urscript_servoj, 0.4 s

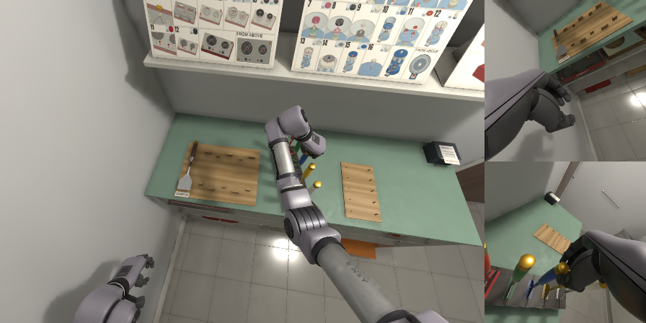R joints 37 -7 61 -43 -109 101, 561 -315 326, 0 0 -100, -28 -96 0, 17, tips 15 31 124, 22 65 125, 5 61 125, -12 43 56, -28 40 50. L joints -50 28 132 10 -55 20, 195 337 214, -21 0 -98, -98 4 21, 26, tips 15 -26 124, 22 -68 126, 5 -68 126, -11 -40 66, -27 -38 59. Torso joints 761. Base. Camera 222 -7 993, 44 -5 -90, -11 -99 0
servoj([0.6443, -0.1237, 1.0694, -0.7442, -1.8951, 1.7626]) # right
rq_move(209) # right
set_thumb([0.015, 0.031, 0.124]) # right
set_index([0.022, 0.065, 0.125]) # right
set_middle([0.005, 0.061, 0.125]) # right
set_ring([-0.012, 0.043, 0.056]) # right
set_little([-0.028, 0.040, 0.050]) # right
servoj([-0.8703, 0.4932, 2.3035, 0.1817, -0.9649, 0.3479]) # left
rq_move(185) # left
set_thumb([0.015, -0.026, 0.124]) # left
set_index([0.022, -0.068, 0.126]) # left
set_middle([0.005, -0.068, 0.126]) # left
set_ring([-0.011, -0.040, 0.066]) # left
set_little([-0.027, -0.038, 0.059]) # left
set_torso([0.761])
set_base([0.000, 0.000, 0.0000])

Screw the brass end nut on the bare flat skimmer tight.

servoj([0.5994, -0.1314, 1.1437, -0.7700, -1.8427, 1.6396]) # right
rq_move(202) # right
set_thumb([0.015, 0.028, 0.124]) # right
set_index([0.022, 0.066, 0.125]) # right
set_middle([0.005, 0.063, 0.124]) # right
set_ring([-0.012, 0.042, 0.056]) # right
set_little([-0.028, 0.040, 0.051]) # right
servoj([-0.8717, 0.4938, 2.3036, 0.1813, -0.9641, 0.3486]) # left
rq_move(184) # left
set_index([0.023, -0.068, 0.126]) # left
set_ring([-0.012, -0.040, 0.065]) # left
